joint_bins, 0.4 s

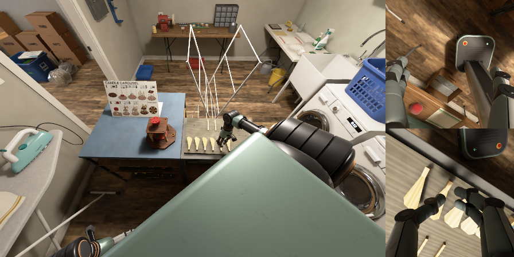R joints -13 43 85 51 -81 -90, 314 -462 905, -12 14 -98, 10 99 13, 13, tips 0 -15 145, 12 15 146, -12 15 147. L joints -35 5 138 2 -102 92, 225 255 1011, 0 4 -100, -3 -100 -4, 126, tips 0 75 145, 12 -74 147, -12 -74 147. Torso joints 934. Base. Camera 108 -45 1684, 45 -35 -82, -61 -79 0

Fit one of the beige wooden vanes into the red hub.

107 143 119 143 148 132 27 128 128 128 128 128 128 128 128 128 128 128 128 128 128 128 255 128 128 128 128 128 128 128 128 128 128 128 128 128
